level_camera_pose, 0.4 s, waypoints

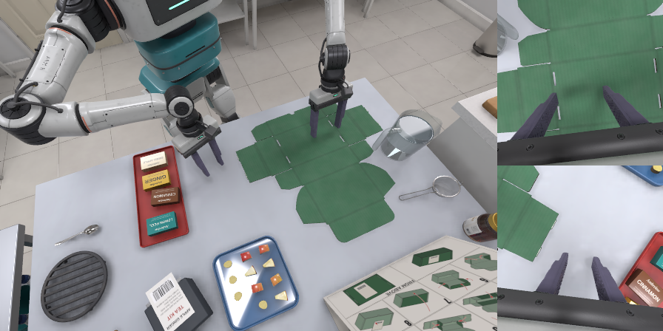R -141 666 350, 16 97 -18, -73 0 -68, 48. L 255 695 513, 10 97 -23, -92 0 -40, 90. Base. Camera 1496, -3 88 47, 100 4 0
R465667337516597482427500432048 L564674378510597477408500460090 B500500500

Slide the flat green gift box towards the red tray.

R465670337517597482427500432000 L564683378510597476408500461090
